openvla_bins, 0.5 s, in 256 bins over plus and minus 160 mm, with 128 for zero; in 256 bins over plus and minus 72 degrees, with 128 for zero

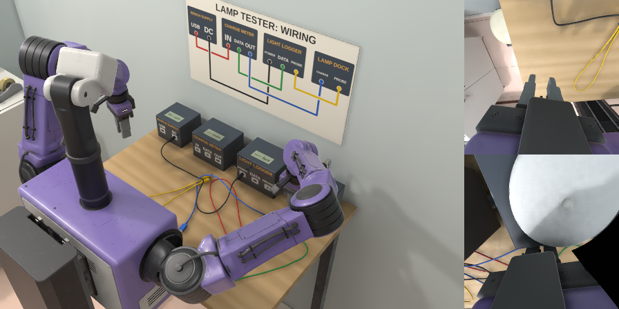R 187 157 1442, 1 75 66, 78 41 -47, 12. L -346 -76 1546, 1 76 65, 55 53 -64, 26. Base. Camera 1104, 0 -76 -65

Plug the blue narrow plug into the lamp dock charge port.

123 132 124 128 128 128 18 128 128 128 128 128 128 70 128 128 128
